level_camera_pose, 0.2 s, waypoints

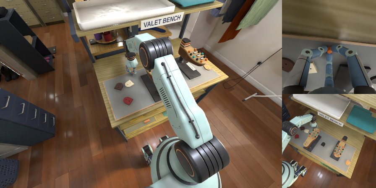R -71 636 622, 1 100 0, 100 -1 3, 11, tips 0 -13 147, 13 7 146, -11 7 146. Base. Camera 661, 0 84 54, 100 0 0
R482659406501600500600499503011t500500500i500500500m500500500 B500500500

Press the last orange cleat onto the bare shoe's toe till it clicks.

R482658405501600500600499503000t500507497i493496496m508495495
